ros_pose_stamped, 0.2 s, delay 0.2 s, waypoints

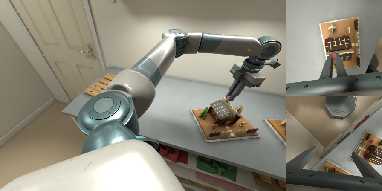R 601 -25 300, 0 0 -100, 0 100 0, 128. L 672 331 168, -1 0 -100, -27 -96 1, 11. Base. Head 69 43. Camera 87 79 600, 26 68 -68, 93 -36 0
right_pose: {position: {x: 0.6007, y: -0.0245, z: 0.3000}, orientation: {x: -0.001, y: -1.000, z: 0.001, w: 0.001}}
right_gripper: {position: 0.1280}
left_pose: {position: {x: 0.6721, y: 0.3308, z: 0.1679}, orientation: {x: 0.991, y: -0.136, z: -0.004, w: 0.003}}
left_gripper: {position: 0.0111}
base: {forward: 0.0000, left: 0.0000, turn_left: 0.000}
head: {pan: 1.205, tilt: 0.751}

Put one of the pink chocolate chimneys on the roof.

right_pose: {position: {x: 0.6010, y: -0.0253, z: 0.2999}, orientation: {x: -0.001, y: -1.000, z: 0.000, w: 0.000}}
left_pose: {position: {x: 0.6720, y: 0.3313, z: 0.1550}, orientation: {x: 0.991, y: -0.136, z: -0.003, w: -0.001}}
left_gripper: {position: 0.0072}
base: {forward: -0.0002, left: 0.0001, turn_left: 0.000}
